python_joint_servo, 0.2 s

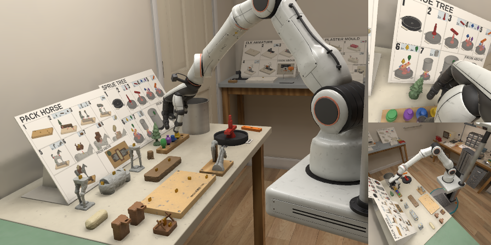R joints 17 33 93 28 22 -31, 768 -137 901, 6 21 -98, 96 -28 0, 25, tips 22 34 176, 22 99 178, 9 62 106, -14 57 94, -30 56 84. Torso joints 497. Base. Camera -244 974 1341, 62 -73 -27, -77 -63 -8
arm.servo_j([0.303, 0.584, 1.615, 0.497, 0.392, -0.546])
arm.gripper.move(0.025)
arm.move_thumb(0.022, 0.034, 0.176)
arm.move_index(0.022, 0.099, 0.178)
arm.move_middle(0.009, 0.062, 0.106)
arm.move_ring(-0.014, 0.057, 0.094)
arm.move_little(-0.030, 0.056, 0.084)
torso.move(0.497)
base.move(0.000, 0.000, 0.000)

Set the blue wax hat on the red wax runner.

arm.servo_j([0.305, 0.586, 1.612, 0.499, 0.394, -0.550])
arm.move_thumb(0.021, 0.034, 0.176)
